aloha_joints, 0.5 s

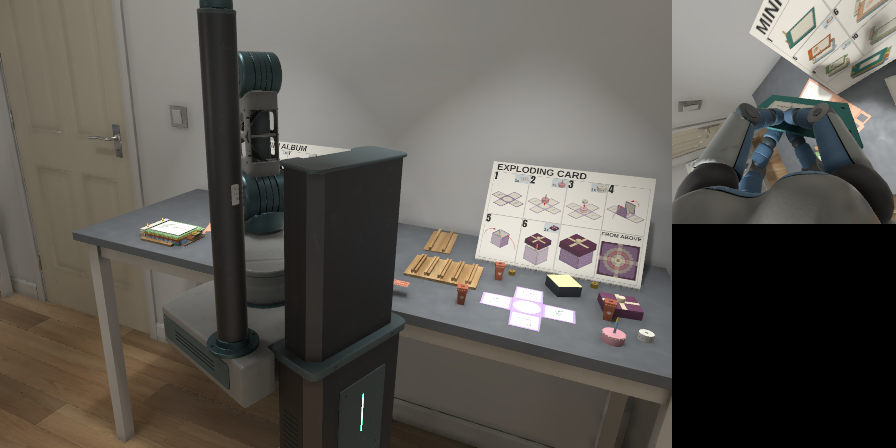R joints 34 -20 -5 108 21 35 -146, 618 -299 293, 53 -43 -73, -21 77 -61, 7, tips 0 -12 158, 13 0 158, 0 13 158, -13 0 158. Torso joints 583. Base. Camera -678 553 557, 66 -68 -33, -71 -70 3
[0.587, -0.351, -0.091, 1.879, 0.368, 0.614, -2.541, 0.04, 0.000, -0.012, 0.158, 0.013, 0.000, 0.158, 0.000, 0.013, 0.158, -0.013, 0.000, 0.158, 0.583, 0.000, 0.000, 0.000]

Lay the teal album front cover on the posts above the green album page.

[0.311, -0.501, -0.113, 2.196, 0.660, 0.415, -2.826, 0.00, 0.000, -0.009, 0.156, 0.009, 0.000, 0.156, 0.000, 0.010, 0.156, -0.009, 0.000, 0.156, 0.583, 0.000, 0.000, 0.000]
